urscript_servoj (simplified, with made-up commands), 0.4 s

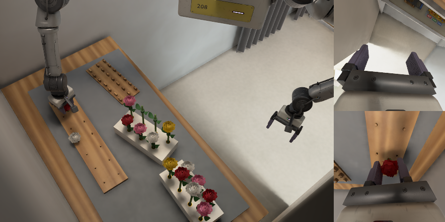R joints 59 71 -120 79 89 -30 -53, 324 -578 920, 0 -1 -100, 91 -41 0, 39. L joints 46 71 -116 121 5 -39 71, 253 337 956, 31 -14 -94, -42 -91 0, 94. Torso joints 609. Base. Camera 1001 1 2131, -53 -10 -84, -22 98 2
right: servoj([1.0310, 1.2309, -2.1021, 1.3770, 1.5493, -0.5164, -0.9325])
right: rq_move(151)
left: servoj([0.8106, 1.2421, -2.0175, 2.1034, 0.0793, -0.6793, 1.2447])
left: rq_move(0)
set_torso([0.609])
set_base([0.000, 0.000, 0.0000])

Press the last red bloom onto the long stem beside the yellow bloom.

right: servoj([1.1552, 1.3092, -2.0747, 1.7364, 1.2007, -0.7170, -0.5186])
right: rq_move(157)
left: servoj([0.8112, 1.2423, -2.0175, 2.1038, 0.0800, -0.6802, 1.2441])
set_base([0.000, 0.000, 0.0002])
